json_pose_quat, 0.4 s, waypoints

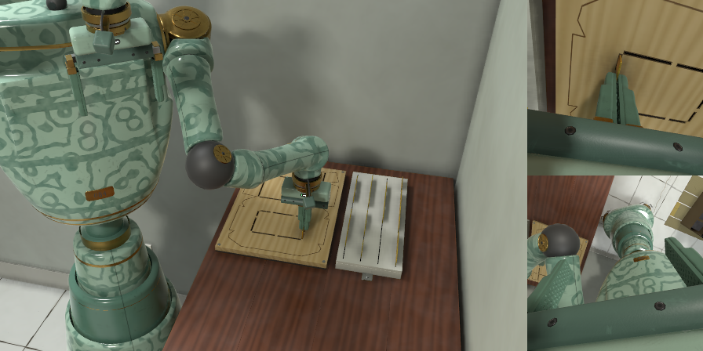R 344 56 514, 0 0 -100, 0 -100 0, 110. L 224 454 26, 0 0 -100, -57 -82 0, 1. Base. Camera 1180 -36 961, -75 30 -59, 37 93 0
{"right": {"position": [0.344, 0.056, 0.514], "rotation": [0.001, -1.000, 0.000, -0.001], "gripper": 0.110}, "left": {"position": [0.224, 0.454, 0.026], "rotation": [0.001, 0.954, -0.301, 0.002], "gripper": 0.001}, "base": [0.000, 0.000, 0.000]}

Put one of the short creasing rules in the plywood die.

{"right": {"rotation": [0.002, -1.000, 0.000, -0.002]}, "left": {"position": [0.224, 0.454, 0.016], "gripper": 0.000}}
